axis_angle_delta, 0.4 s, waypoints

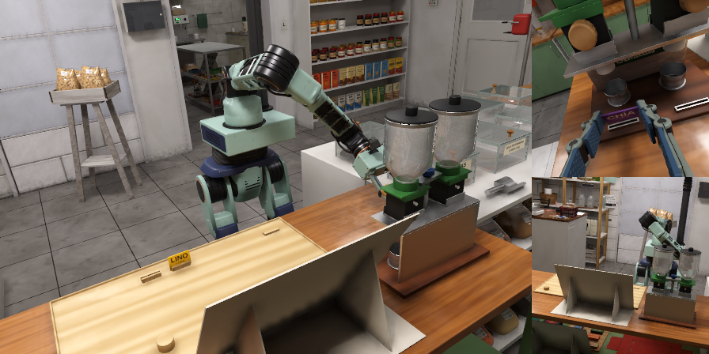R 577 194 93, 84 0 -54, -3 -100 -5, 56. Base. Camera 1256 -618 647, -80 45 -41, 52 85 -8

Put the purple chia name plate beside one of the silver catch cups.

position: 1.3 0.8 -1.5; rotation: 0.50 0.10 0.86 0.3; gripper: 4.7
base: 0.0 0.0 0.0
